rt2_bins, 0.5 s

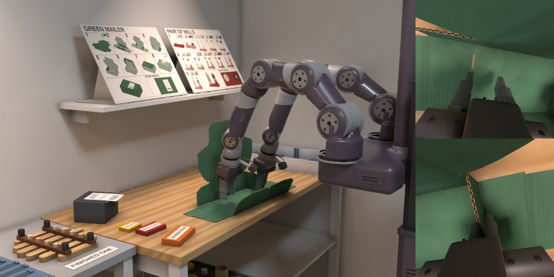R 522 -123 18, 22 0 -97, 0 -100 0, 6. L 525 89 44, 22 -17 -96, 0 -99 17, 41. Base. Camera -543 1563 574, 61 -77 -18, -79 -62 0

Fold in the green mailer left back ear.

0 128 128 128 128 128 128 255 147 216 131 74 117 134 254 128 128 128
